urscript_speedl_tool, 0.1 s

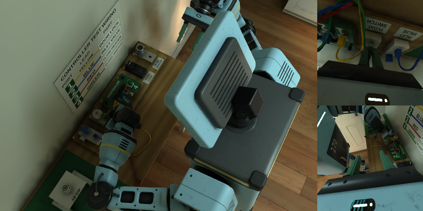R 114 1059 698, -42 52 -74, -86 1 50, 55. L -212 1346 496, -50 82 29, -49 1 -87, 13. Base. Camera 1421, 1 92 38, 100 -1 0

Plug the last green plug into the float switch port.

speedl(in_tool([0.000, 0.000, 0.000, 0.00, 0.00, 0.00]), a=5) # right
rq_move(127) # right
speedl(in_tool([0.017, 0.001, 0.022, 0.00, 0.00, 0.00]), a=5) # left
rq_move(255) # left
set_base([0.000, 0.000, 0.00])
